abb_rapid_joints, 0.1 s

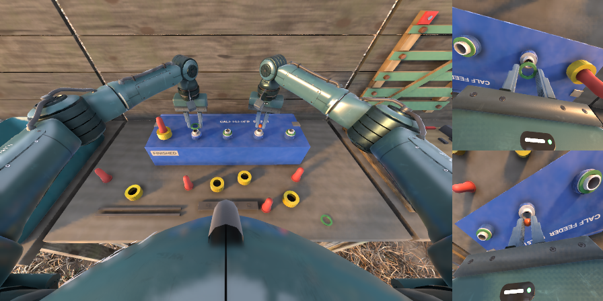R joints 79 19 -72 62 74 -98 54, 586 -138 181, 0 0 -100, 25 97 0, 15. L joints 84 18 -80 60 80 -94 41, 590 123 179, 1 1 -100, 0 100 1, 35. Torso joints 428. Base. Head 0 48. Camera 108 0 555, 67 0 -74, 0 -100 0
T_ROB_R: MoveAbsJ [79.4,19.5,-72.1,62.1,74.3,-97.6,54.5], vmax, fine, tool0;
T_ROB_R: g_MoveTo 14.6;
T_ROB_L: MoveAbsJ [83.6,17.5,-80.5,59.5,80.2,-93.5,41.4], vmax, fine, tool0;
T_ROB_L: g_MoveTo 34.9;
Set_torso [428.3];
Set_base [0.0,0.0,0.0];
Set_head [-0.1,47.9];

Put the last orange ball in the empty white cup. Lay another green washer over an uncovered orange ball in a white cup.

T_ROB_R: MoveAbsJ [79.0,19.8,-72.0,62.8,74.3,-97.5,54.8], vmax, fine, tool0;
T_ROB_R: g_MoveTo 10.8;
T_ROB_L: MoveAbsJ [83.1,18.2,-80.5,60.9,80.1,-93.4,42.2], vmax, fine, tool0;
T_ROB_L: g_MoveTo 26.6;
Set_head [0.0,47.7];
